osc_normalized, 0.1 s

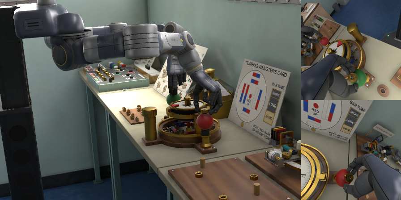R 500 -254 151, -19 8 -98, 88 -42 -21, 31, tips 14 23 125, 24 70 125, 7 70 125, -10 41 62, -22 40 55. L 495 62 150, 7 20 -98, 30 93 21, 31, tips 15 -24 124, 24 -70 125, 6 -69 125, -10 -41 60, -22 -41 54. Base. Camera -52 -1599 588, 25 93 -26, 96 -28 -6

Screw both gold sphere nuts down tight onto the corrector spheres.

[-0.002, 0.000, -0.002, -0.001, 0.002, 0.302, 0.34, 0.000, 0.000, 0.000, 0.000, 0.000, 0.000, 0.000, 0.000, 0.000, 0.001, -0.001, 0.007, -0.001, -0.001, 0.008, 0.000, -0.001, -0.002, 0.004, -0.001, 0.301, 0.35, 0.000, 0.000, 0.000, 0.000, 0.000, 0.000, 0.000, 0.000, 0.000, 0.000, 0.002, 0.012, 0.003, 0.005, 0.008, 0.000, 0.000, 0.000]
